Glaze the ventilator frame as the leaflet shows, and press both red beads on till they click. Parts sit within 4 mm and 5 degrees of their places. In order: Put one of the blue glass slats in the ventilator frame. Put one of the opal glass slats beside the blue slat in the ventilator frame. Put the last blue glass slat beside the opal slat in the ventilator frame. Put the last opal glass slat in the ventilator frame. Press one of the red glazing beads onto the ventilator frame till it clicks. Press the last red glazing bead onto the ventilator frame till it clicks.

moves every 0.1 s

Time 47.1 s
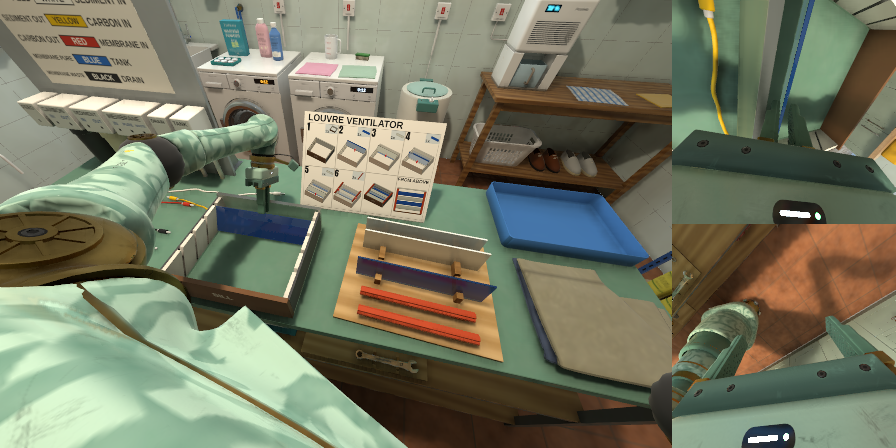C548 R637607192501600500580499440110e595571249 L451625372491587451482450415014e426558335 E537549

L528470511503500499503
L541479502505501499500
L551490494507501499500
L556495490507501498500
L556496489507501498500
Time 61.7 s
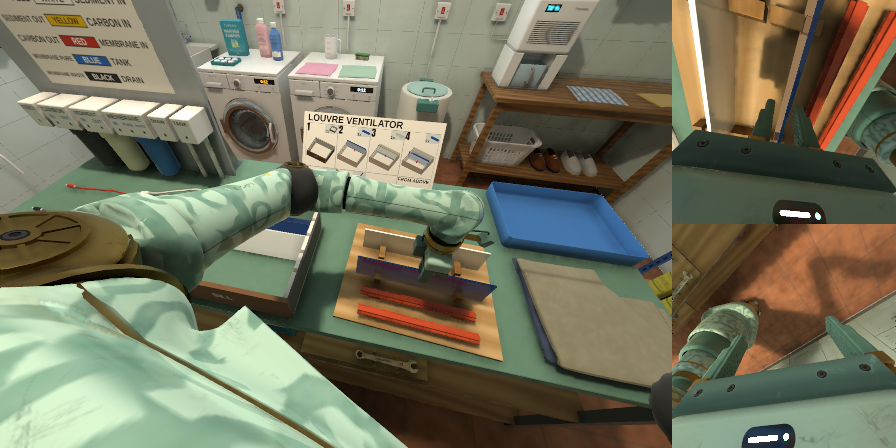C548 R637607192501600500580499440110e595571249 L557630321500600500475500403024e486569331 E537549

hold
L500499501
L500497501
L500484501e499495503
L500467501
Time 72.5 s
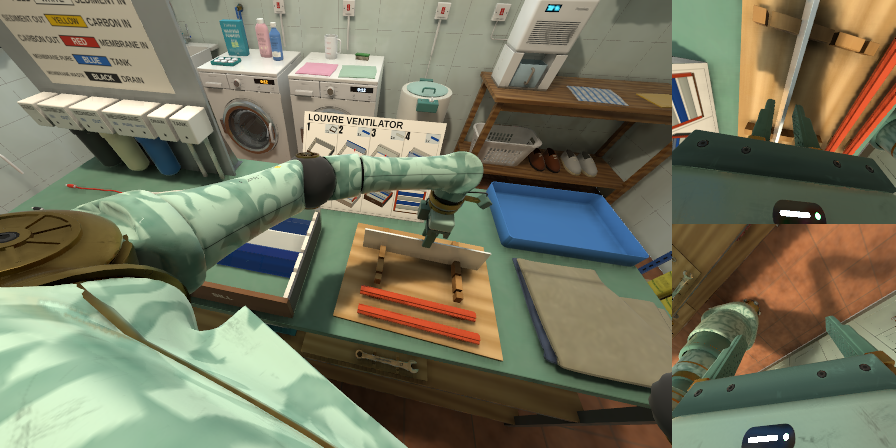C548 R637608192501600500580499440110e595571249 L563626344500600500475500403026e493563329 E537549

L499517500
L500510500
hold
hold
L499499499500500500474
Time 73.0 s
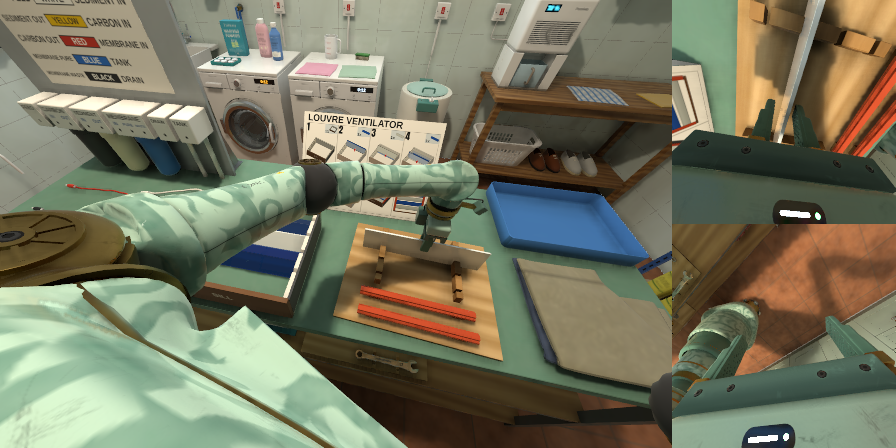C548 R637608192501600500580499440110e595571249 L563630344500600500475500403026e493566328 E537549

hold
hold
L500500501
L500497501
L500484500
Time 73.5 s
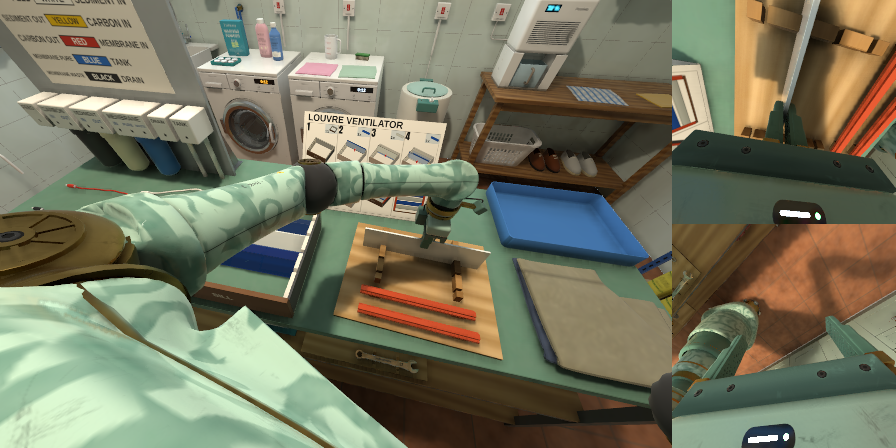C548 R637608192500600500580499440110e595571249 L563629344500600499475499403005e493566328 E537549

L500467500
L499453500
L495446500
L481451499498500500500
L466463498495500501500
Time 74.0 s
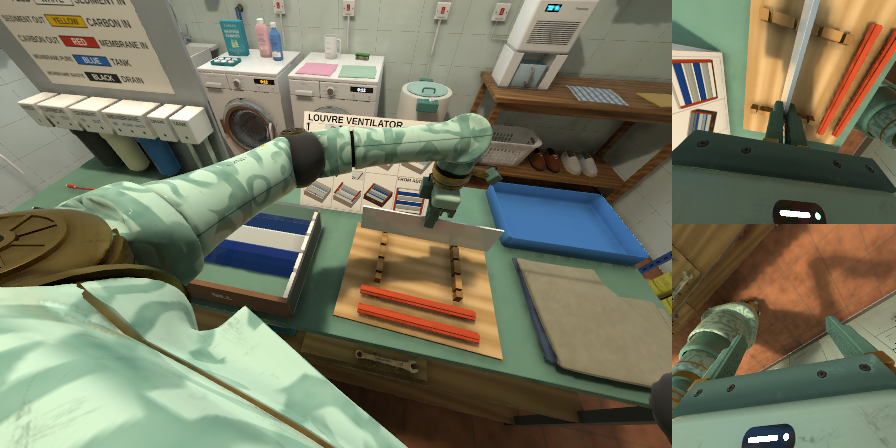C548 R637608192500600500580500440110e595571249 L558607344500600498475498403005e488556334 E537549

L453480498494499502500
L447492497493499503500
L444499497493500503500
L443500497492500503500
L443501497492499502500
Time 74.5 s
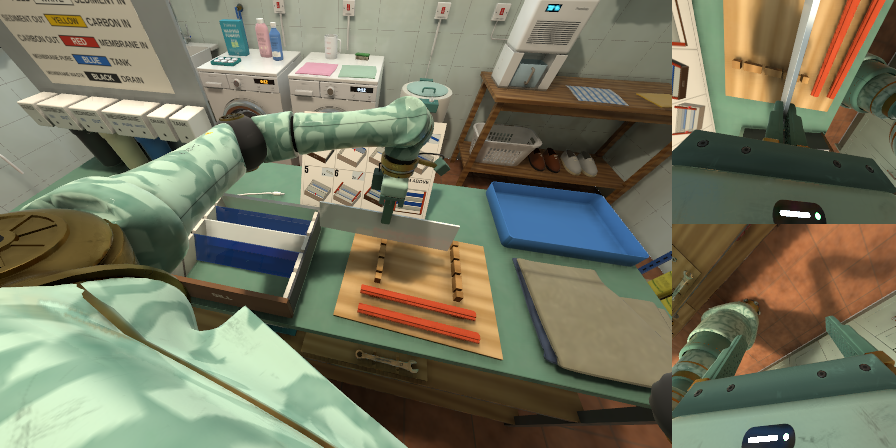C548 R637608192500600500580500440110e595571249 L530604342496599486476486404005e463553342 E537549

L443501496493499502500
L443500496493500503500
L443500496493500503500
L443500497492499503500
L443500497492499503500
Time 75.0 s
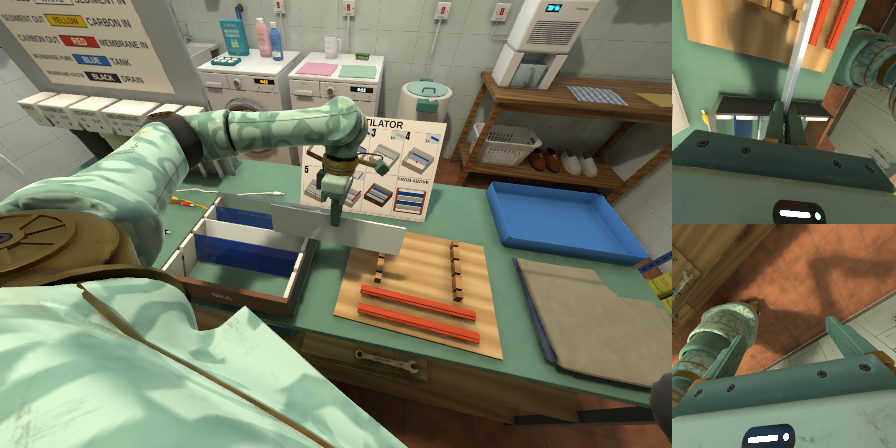C548 R637607192500600500580499440110e595571249 L501605341493596474478473406005e437552340 E537549

L443500497493499503500
L443501496493500503500
L443500496493500502500
L443500496493500502500
L443500497493499503500
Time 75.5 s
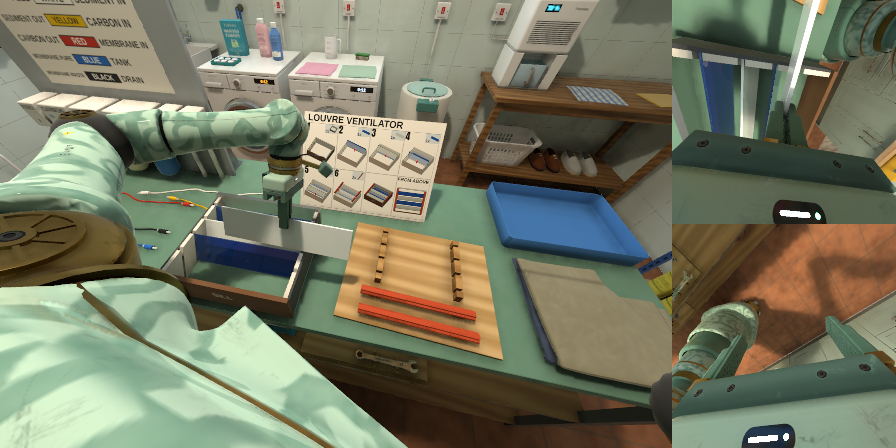C548 R637607192501600500580499440110e595571249 L471605339490592462480461410005e414547331 E537549

L444500497492499503500
L444500497492499503500
L446501497493500503500
L457508499495500502500
L471513501496500501500
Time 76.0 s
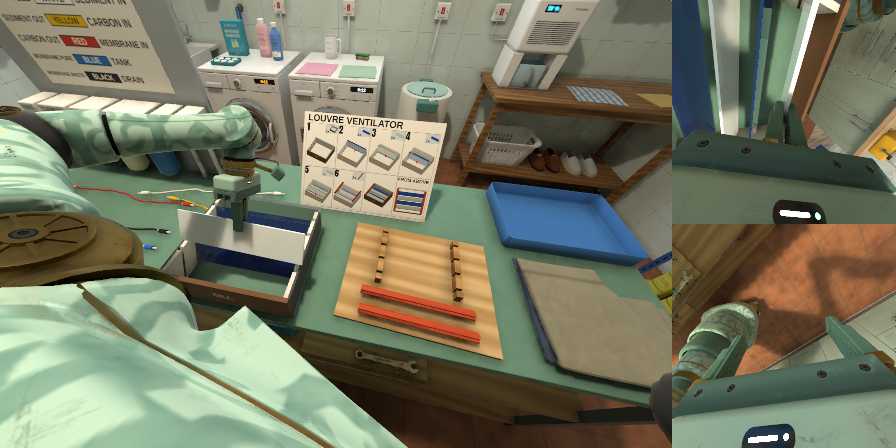C548 R637607192501600500580499440110e595571249 L446608338487587452482450415005e400541321 E537549

L485510502498500501500
hold
hold
hold
hold
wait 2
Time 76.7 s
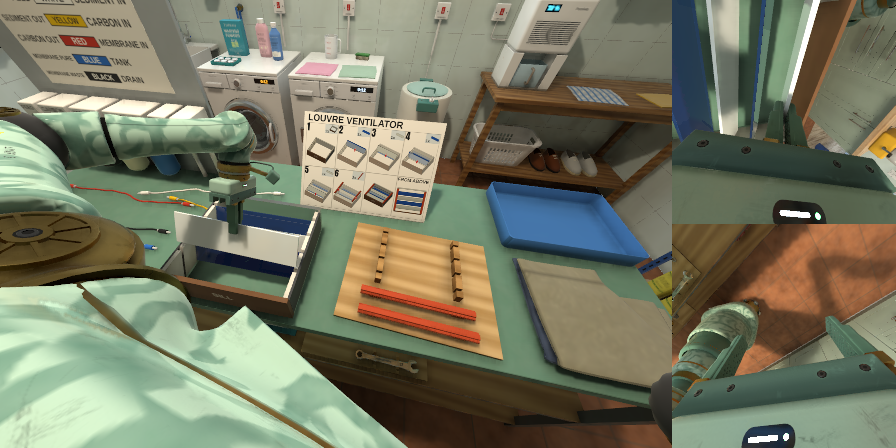C548 R637607192501600500580499440110e595571249 L444610339487586451482450415005e399541320 E537549

L500500498
L500502497
L500503497
L500503497
L500504497
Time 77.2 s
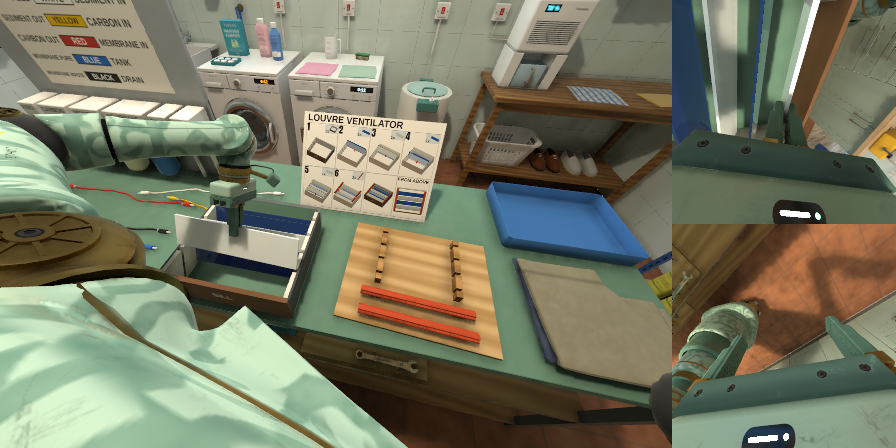C548 R637607192501600500580499440110e595571249 L444611338487586451482450415005e399541320 E537549

L501504497
L501503497
L500503497500499500500
L500503496499499499500
L500503496499499499500
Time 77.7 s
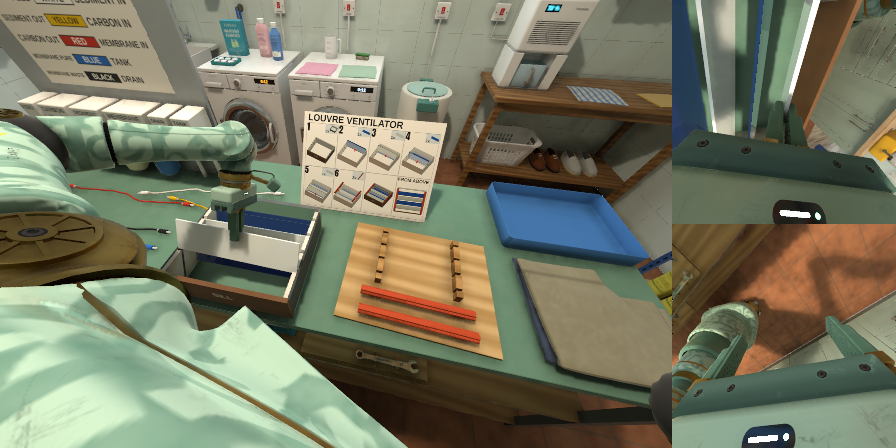C548 R637607192501600500580499440110e595571249 L444614336487586451483449415005e399542320 E537549

L500503497499499498500
L499504497
L499503497500499498500
L500501498500499499500
hold
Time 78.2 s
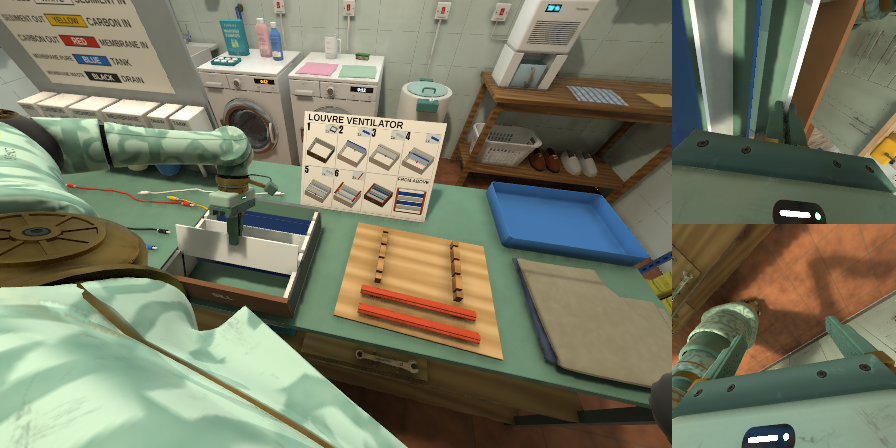C548 R637607192501600500580499440110e595571249 L443616335490586451483450415005e398541319 E537549

hold
L500508494
L498517489
L498522486
L498522486
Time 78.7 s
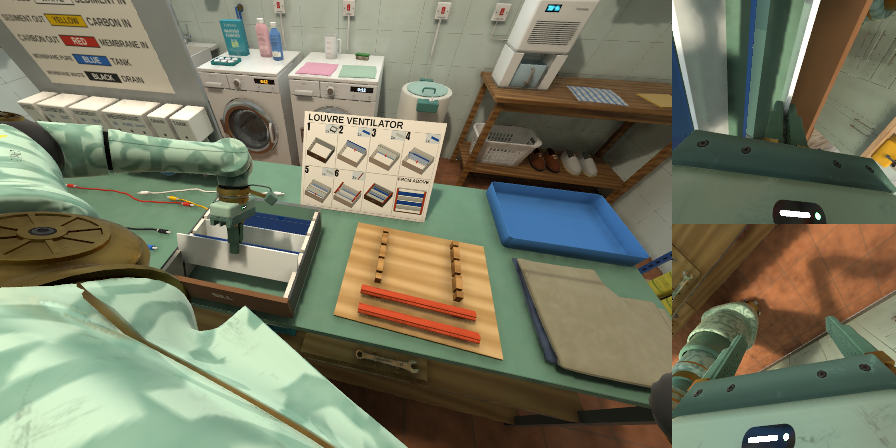C548 R637607192501600500580499440110e595571249 L442622332490586451483449415005e398542319 E537549

L498521487
L499517489
L499512491
L500508494500500500515
L500504496500500500505
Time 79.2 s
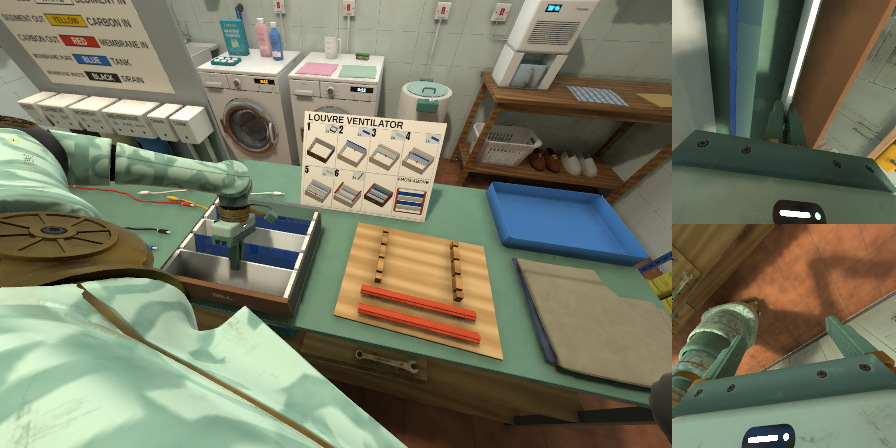C548 R637607192501600500580499440110e595571249 L441631327490586451483450415013e398544319 E537549

hold
hold
hold
hold
hold
L502486508
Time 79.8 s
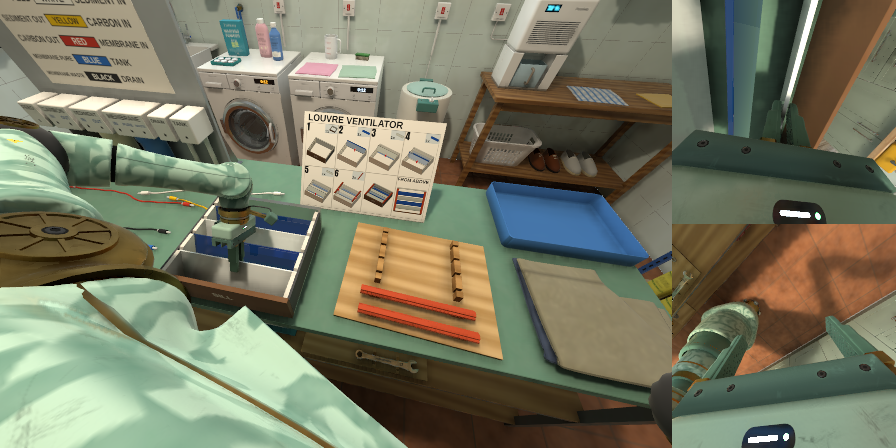C548 R637608192501600500580499440110e595571249 L441631327490586450483449416009e398544319 E537549

L505473515500500500506
L514467516501500499500
L526470511503500499508
L540481501505501499500
L550492492506501499503
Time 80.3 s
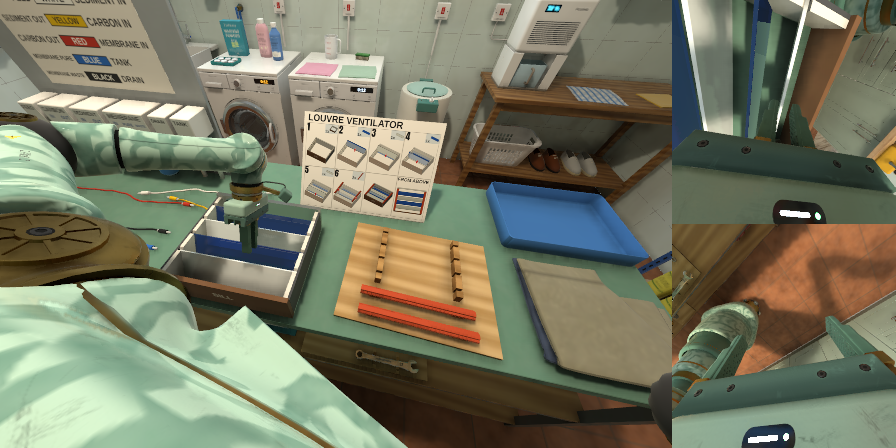C548 R637607192501600500580499440110e595571249 L455618332491589456481455413020e400543321 E537549

L555497488507501498500
L556497487507500498500e527513521
L556497487507500498500
L555497487507501498505
L555498487507501498500
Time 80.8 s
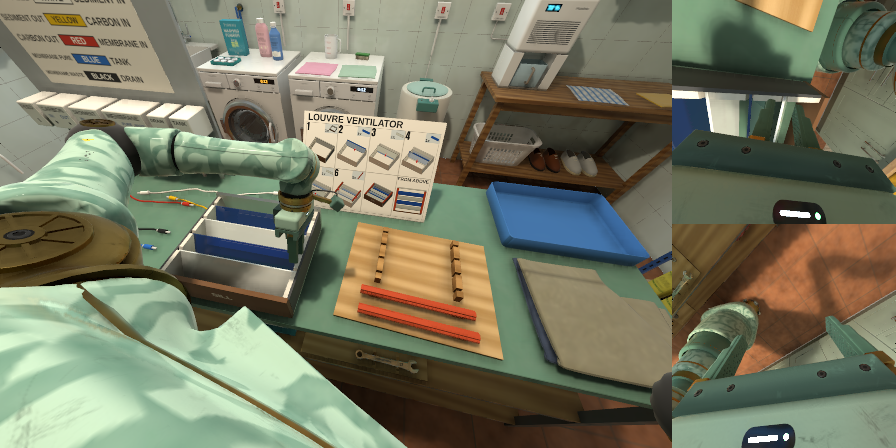C548 R637607192501600500580499440110e595571249 L484617325492594467479467408025e416551332 E537549

L555498487507501497500
L555498487507500497500
L555497487508500498505
L555497487508500498500
L555497487507501498500
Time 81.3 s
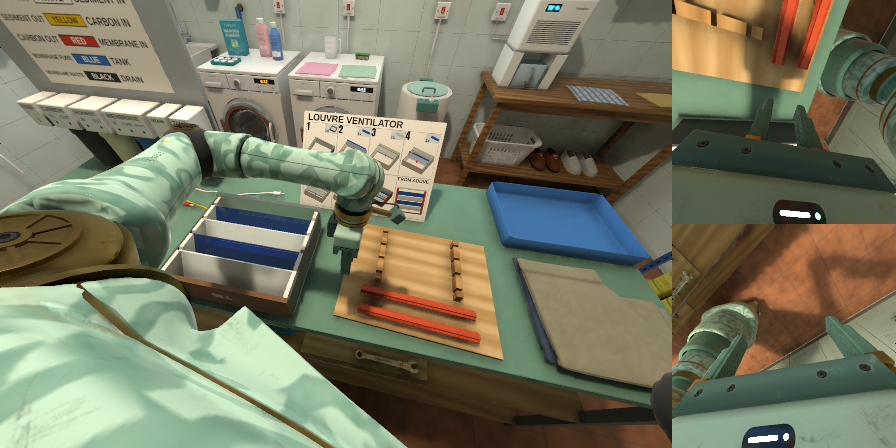C548 R637607192501600500580499440110e595571249 L513616318495598481477480405030e442557340 E537549

L554498487507501497500
L555497487507501497505
L555497488507501498500
L554499488508500498500
L552505488507500497500
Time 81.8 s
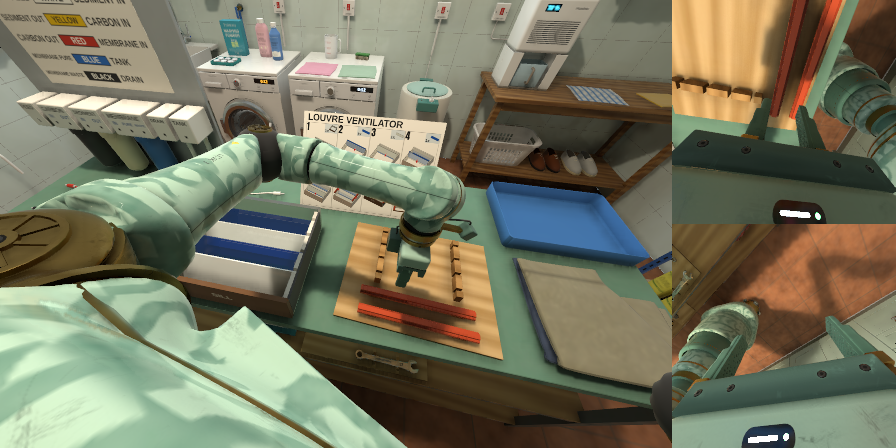C548 R637607192501600500580499440110e595571249 L542615311498600494476493403035e472557340 E537549

L547514489506501497503
L535527492505501498500e531521481
L521538495
L509541498502500499500
L502536500
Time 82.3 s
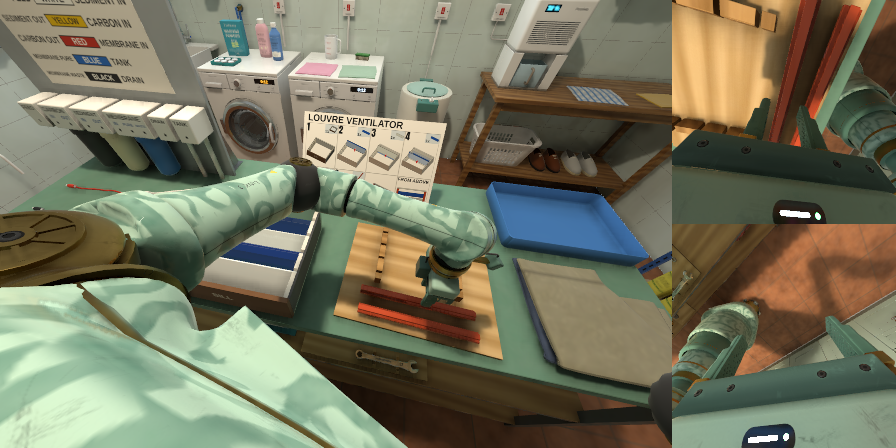C548 R637608192501600500580499440110e595571249 L555631308499600500475500403038e488567331 E537549

L499522501
hold
hold
hold
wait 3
L499500500
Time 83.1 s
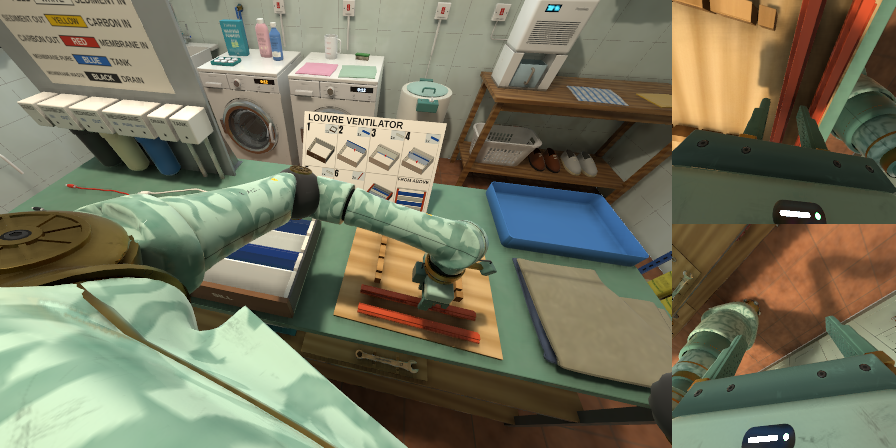C548 R637608192501600500580499440110e595571249 L555635309500600500475500403038e487570330 E537549

hold
L499500500
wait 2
L499506500
L500513500
L500517499
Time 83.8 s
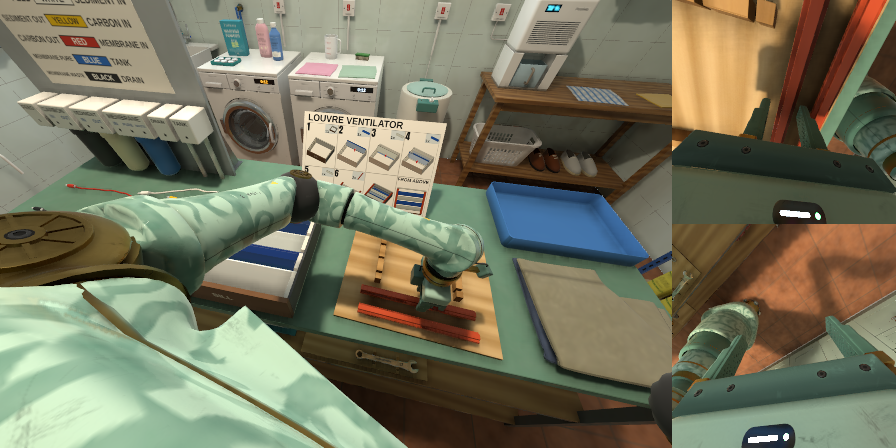C548 R637608192501600500580499440110e595571249 L555639309500600500475500403038e487572329 E537549

L500515499
hold
L499502500
hold
L500500500500500500462
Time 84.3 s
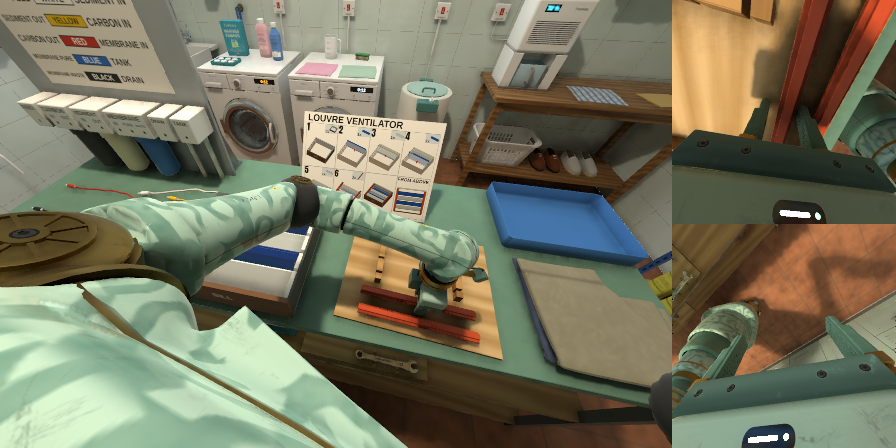C548 R637608192501600500580499440110e595571249 L555642309500600500475500403038e487574328 E537549

hold
hold
hold
L500497500
L500482500
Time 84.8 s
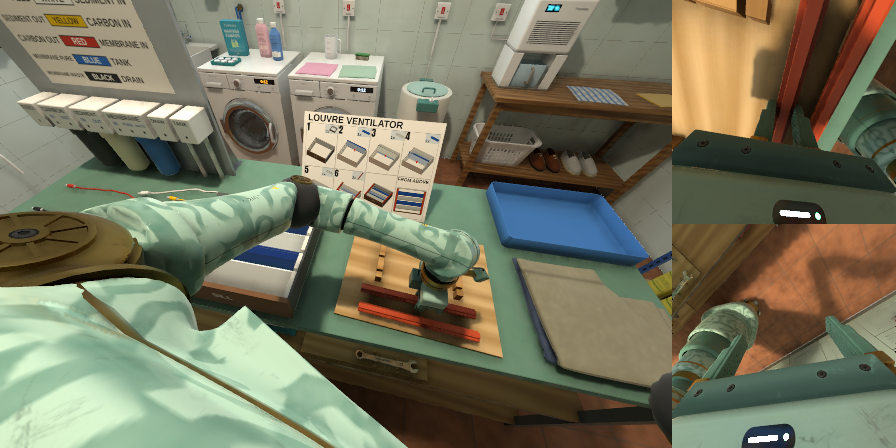C548 R637608192501600500580499440110e595571249 L555641309500600500475500403022e487574328 E537549

L499465500
L498452500
L496448501500498500500
L487457505499492500500
L477472509499485501500
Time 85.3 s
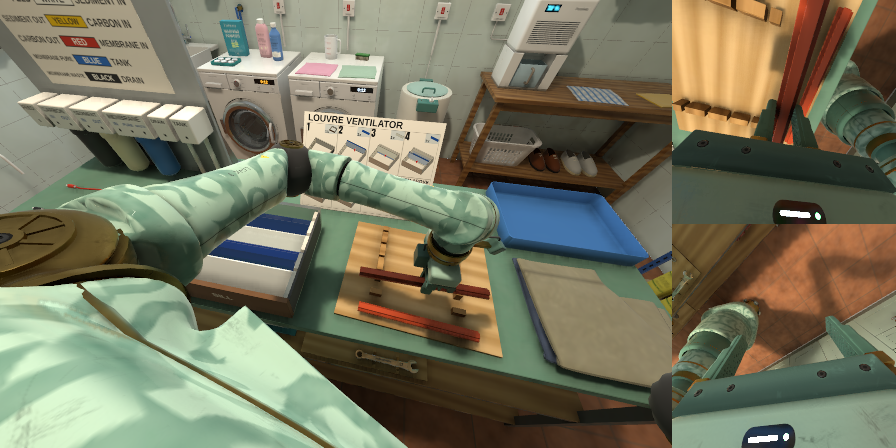C548 R637608192500600500580500440110e595571249 L551619310501600500482500402022e485561335 E537549

L471486512500481501500
L470495513500481500500
L470499513500481500500
L470499513500480500500
L471499514500480500500
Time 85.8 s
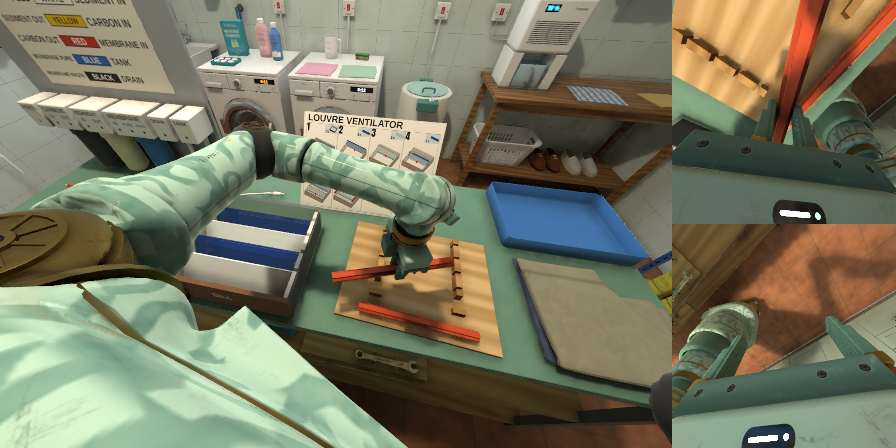C548 R637608192500600500580499440110e595571249 L536617317501600501518500402022e470556340 E537549

L470500514500481500500
L470500513500481500500e469499503
L471500512500481500500
L471500512500481500500
L471499513500481500500
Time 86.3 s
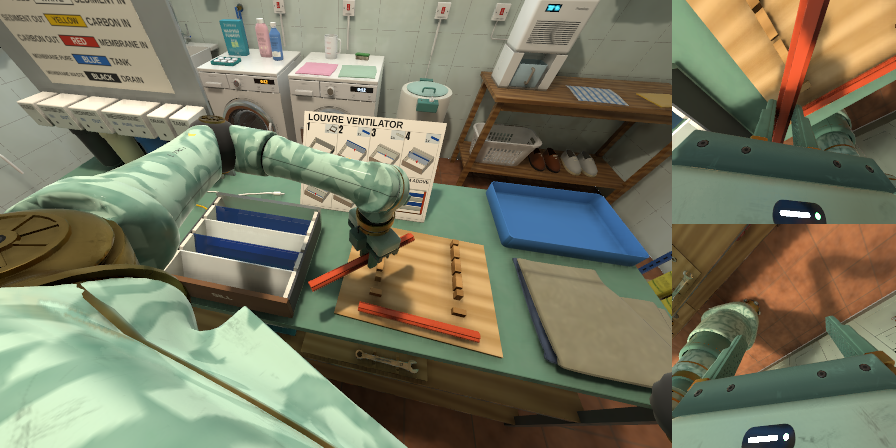C548 R637607192500600500580499440110e595571249 L521617324502600501551500414022e453554342 E537549

L471499513500481500500
L471500513500481500500
L470500513500481500500
L470500513500481500500
L471499513500481500500
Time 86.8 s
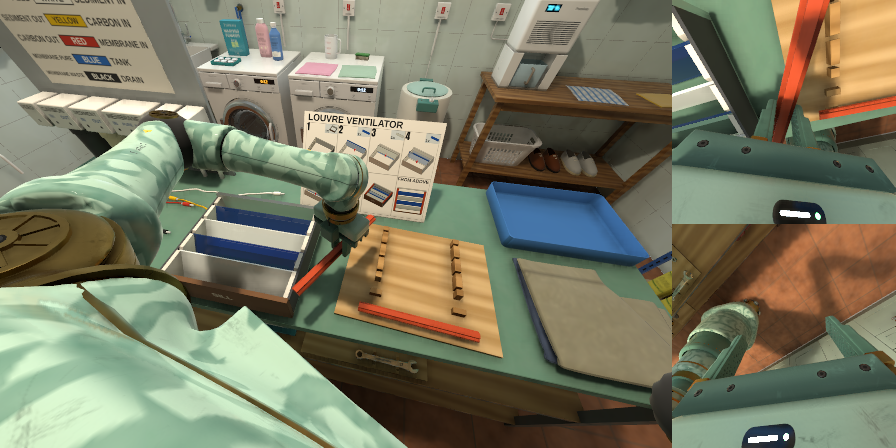C548 R637607192500600500580499440110e595571249 L505617331501600502578500437022e436551340 E537549

L471499513500481500500
L471499513500481500500
L470500513500481500500
L471501512500482500500
L472503512500482500500
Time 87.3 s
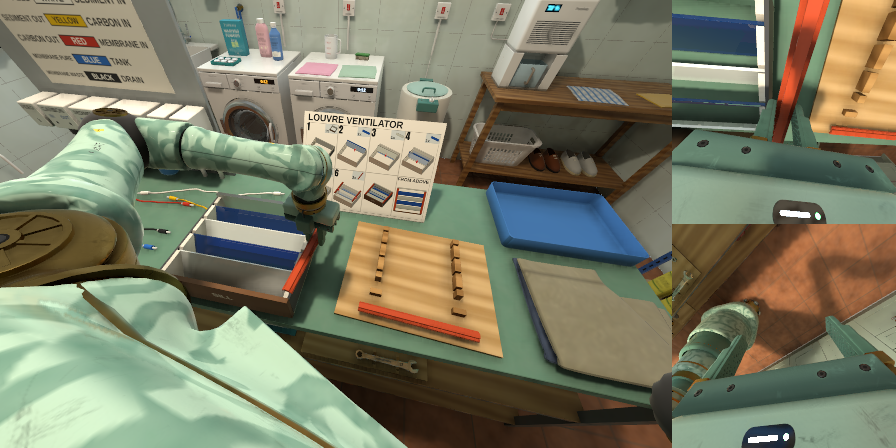C548 R637607192501600500580499440110e595571249 L490617338501600502594500467022e420548335 E537549

L478510510501485500500
L484517507501490500500
L491513503500495500500
hold
L500500500
hold
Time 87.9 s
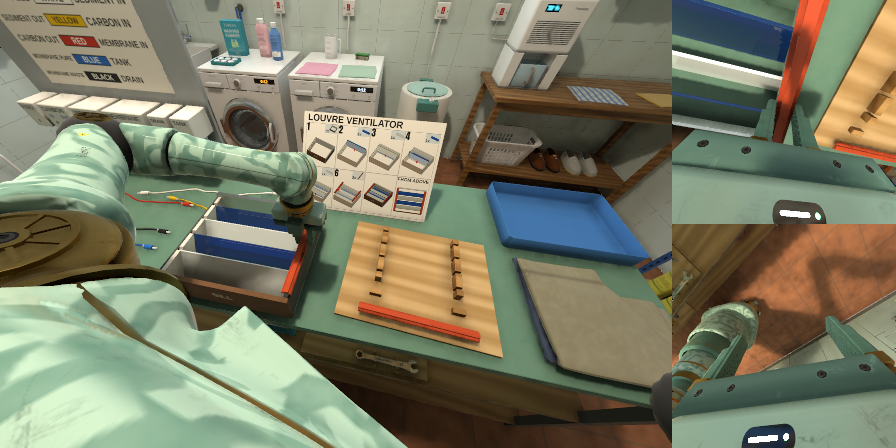C548 R637607192501600500580499440110e595571249 L484622340501600503598500480022e415548332 E537549

hold
hold
L500500499
L499502499
L499505499
L499505499
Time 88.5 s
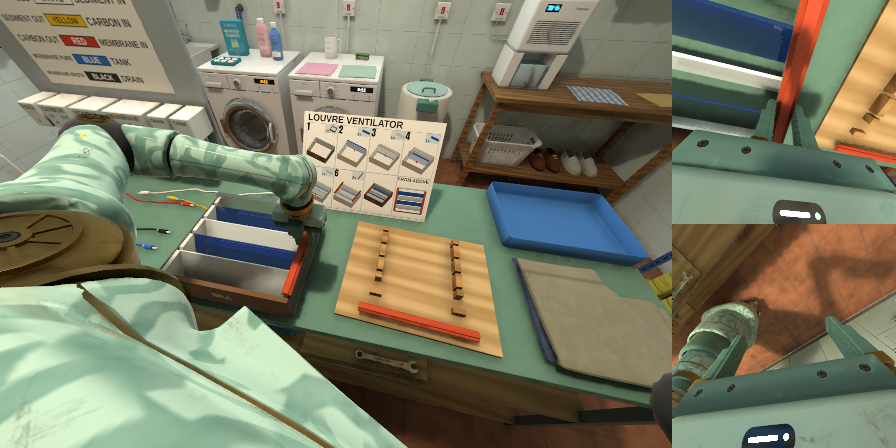C548 R637607192501600500580499440110e595571249 L484624340501600503598500480022e415549332 E537549

L499504498
L499504497
L499504497
L499504499
L499504500
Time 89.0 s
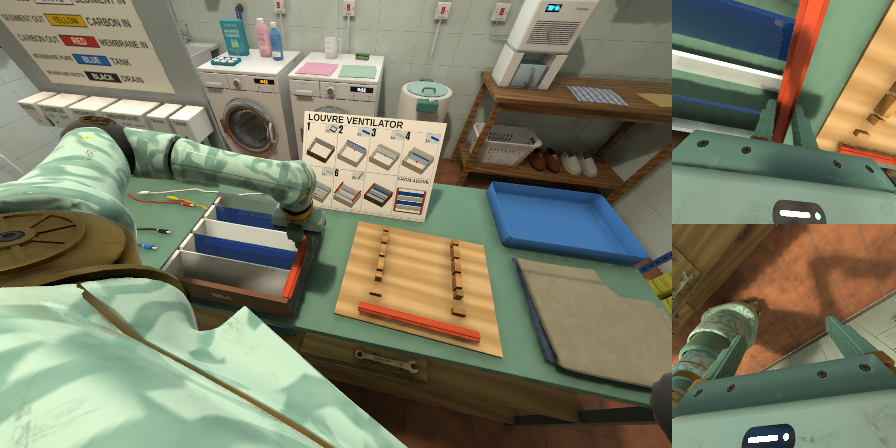C548 R637607192501600500580499440110e595571249 L484626340501600503598500480022e415550331 E537549

L500504500499500500500
L500503500498500500500
L500503500498500500500
L500503500
L500504500
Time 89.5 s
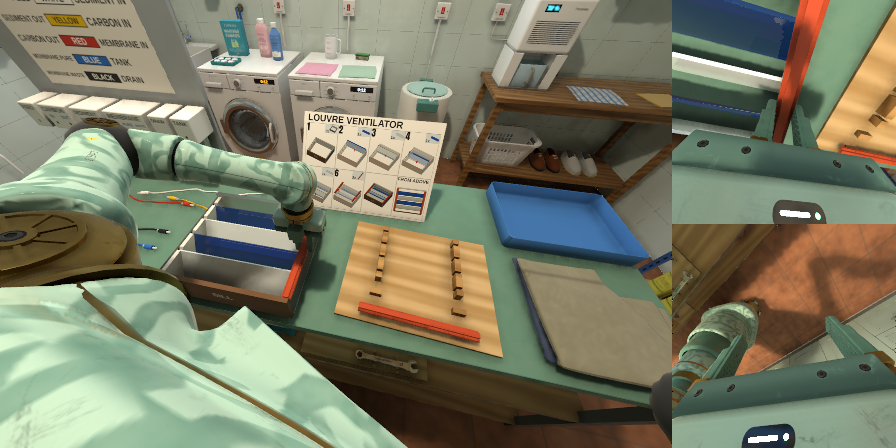C548 R637607192501600500580499440110e595571249 L484628340500600500598500480022e415550332 E537549

L500505500
hold
hold
L500502500
L500501500500500500514
L500501500500500500512
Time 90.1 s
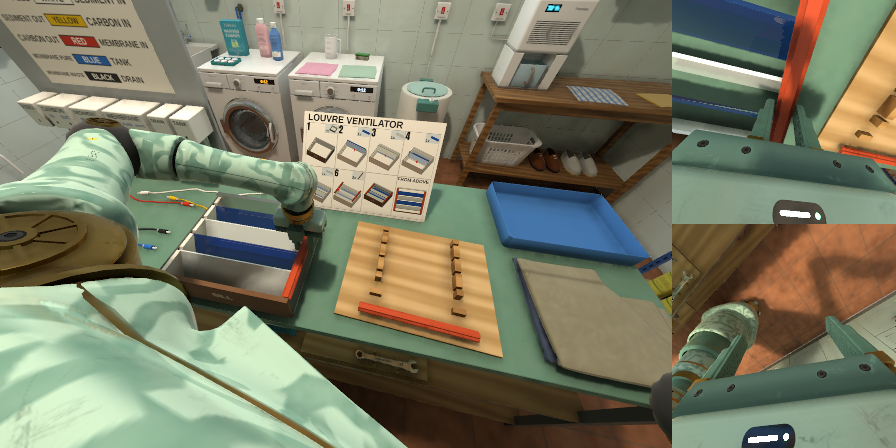C548 R637607192501600500580499440110e595571249 L484628340500600500598500480037e416550332 E537549

hold
hold
L500496499
L501483498500501500500
L505470497500503500500
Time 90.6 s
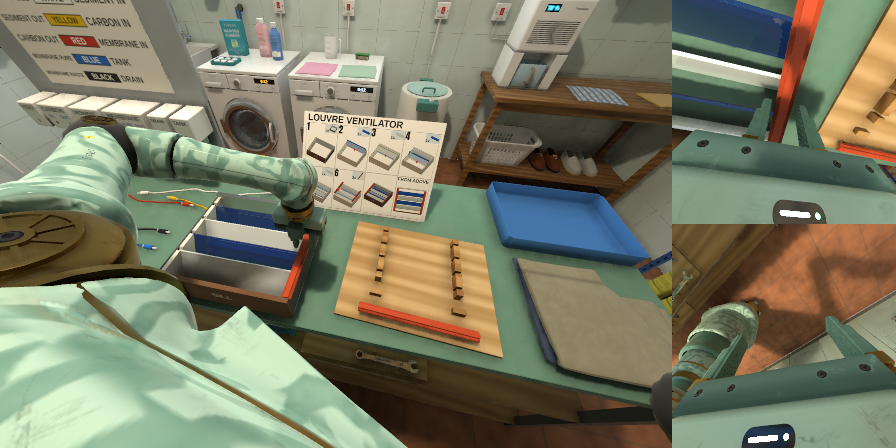C548 R637607192501600500580499440110e595571249 L484624339500600500598500479034e415550332 E537549

L514472491500510500500
L523482485500516500500
L528492483500519500500
L529497483500519500500
L528498482500519500500
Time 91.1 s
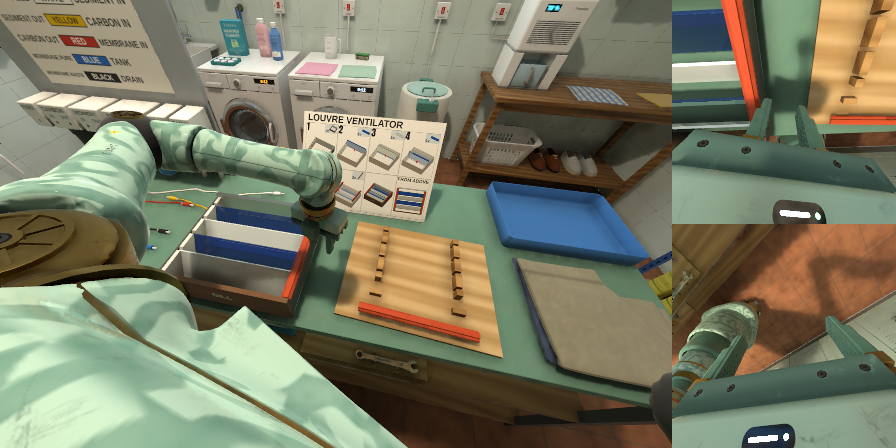C548 R637607192501600500580499440110e595571249 L495617332500600500589500454034e424550336 E537549

L528498482500519500504
L528498482500519500500
L528498482500519500497
L528498482500519500500
L528499483500519500500
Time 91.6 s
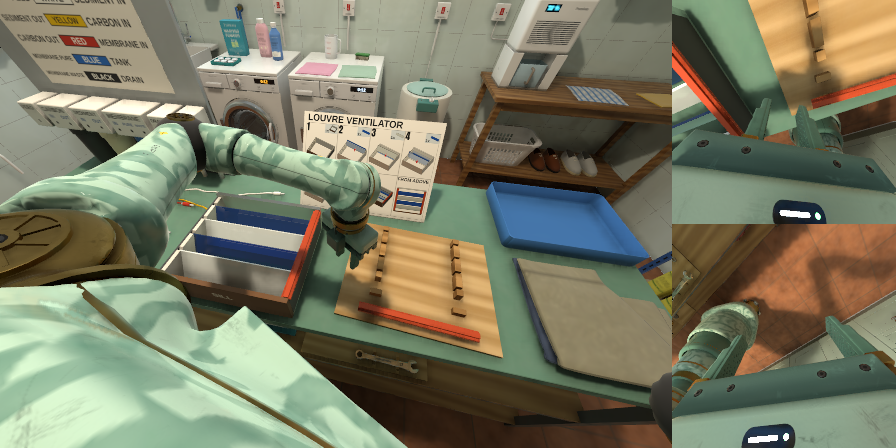C548 R637607192501600500580499440110e595571249 L512616322500600500565500424036e441553341 E537549

L528499482500519500500
L528498482500519500500
L528498482500519500500
L528498483500518499500
L528498482500519499504
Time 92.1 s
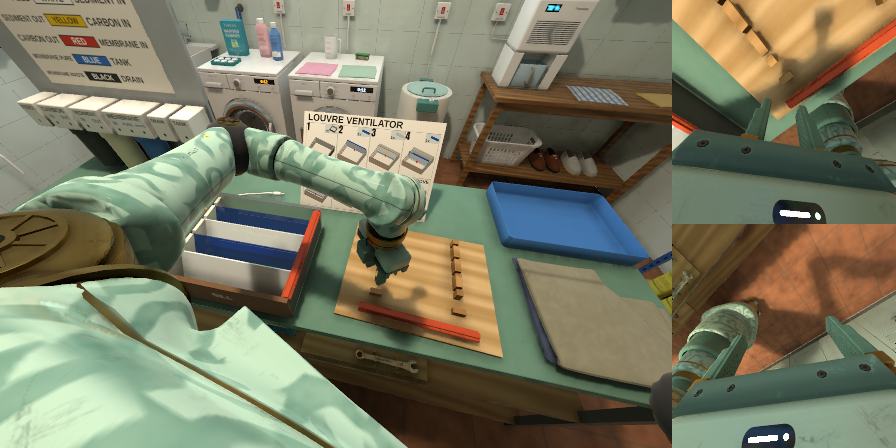C548 R637607192501600500580499440110e595571249 L527615313500600500535500406036e459555342 E537549

L528498482500519500500
L528498482500519500497
L528498483500519500500
L527499483500518500500
L527501482500518499500
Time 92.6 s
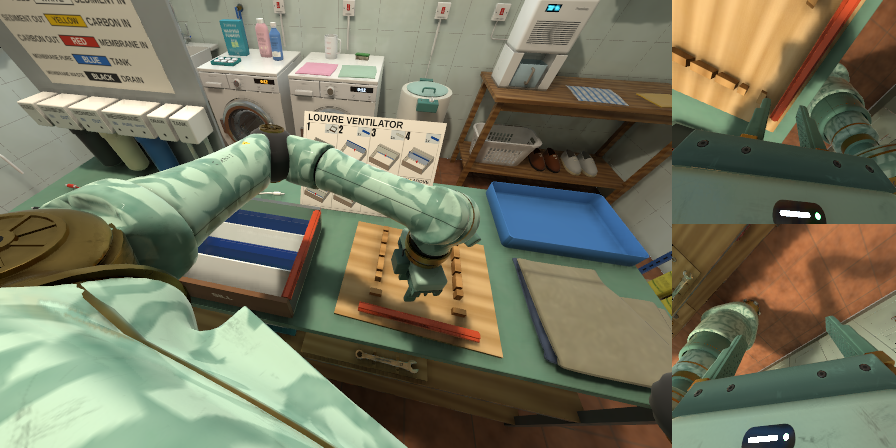C548 R637607192501600500580499440110e595571249 L542615304499600500501500400037e477556339 E537549

L527506482500518499500
L525513484500518500500
L521526487500515500500
L515537491500510499504
L508540495500505499500
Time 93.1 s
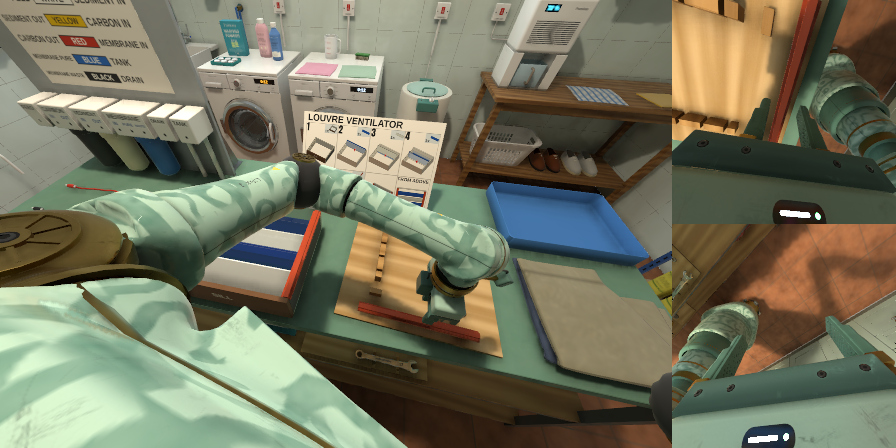C548 R637607192501600500580499440110e595571249 L552628297499600499475499403041e489565331 E537549

L502535498
L500521500501500499497e496517493
L499507500
hold
hold
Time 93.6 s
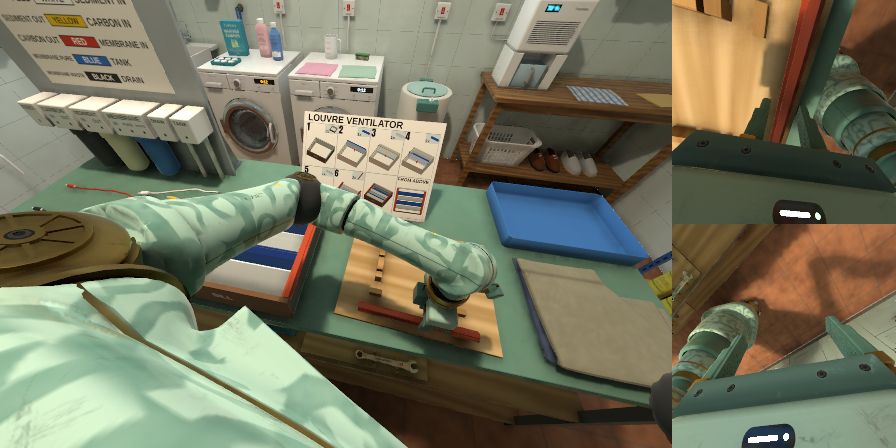C548 R637607192501600500580499440110e595571249 L553635297500600500474500403038e488572328 E537549

hold
L500507500
L500514500
L499517500
L499515500
